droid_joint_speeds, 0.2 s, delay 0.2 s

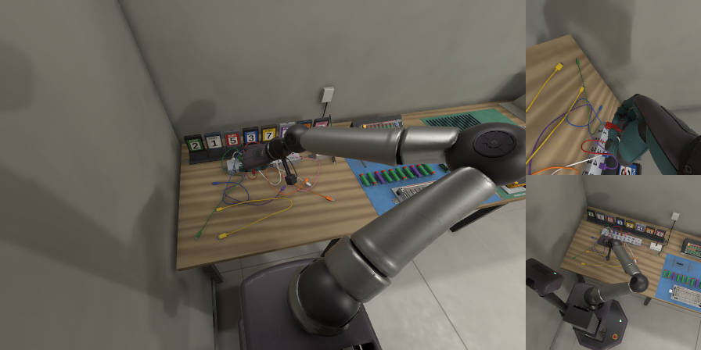R joints 67 50 82 119 -27 26 -76, 480 81 187, 40 1 -91, 4 100 3, 2, tips 18 35 106, 18 58 108, 7 46 62, -10 43 55, -22 42 50. Torso joints 683. Base. Camera 15 138 762, 60 -12 -79, -19 -98 0

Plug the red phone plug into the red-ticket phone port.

[-0.44, 0.12, -0.30, -0.33, -0.33, -0.49, -0.20, 1.00, -0.002, 0.006, -0.005, 0.001, -0.005, -0.003, 0.000, 0.000, 0.006, 0.000, 0.000, 0.000, 0.000, 0.000, 0.000, 0.000, 0.000, 0.000, 0.00]
